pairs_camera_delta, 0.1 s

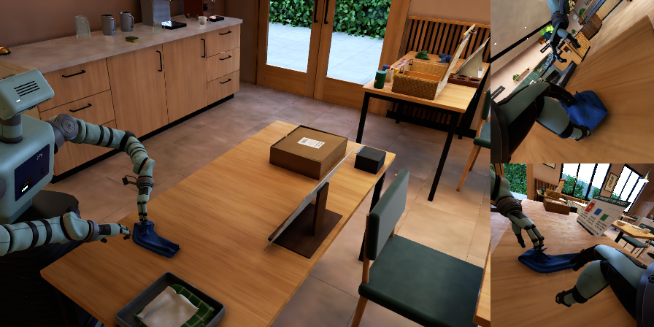R -424 240 1285, -8 49 87, 97 -18 19, 54, tips 8 6 104, 17 76 105, 4 70 105. L -381 203 1476, 4 98 21, -20 -20 96, 50, tips 12 -8 105, 17 -71 105, 3 -71 105. Base. Camera 968, 2 -87 -50

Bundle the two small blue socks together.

R: position x=+0 y=+0 z=+0 grip=-1 thumb thumb_x=+0 thumb_y=-1 thumb_z=-1 middle middle_x=+0 middle_y=+0 middle_z=+0 | L: position x=+1 y=+12 z=+3 rotation rx=+0.0 ry=+0.0 rz=-0.1 grip=+1 thumb thumb_x=+0 thumb_y=+0 thumb_z=+0 index index_x=+0 index_y=+1 index_z=+0 middle middle_x=+0 middle_y=+0 middle_z=+0 | base forward=+0 left=+0 turn_left=+0.0
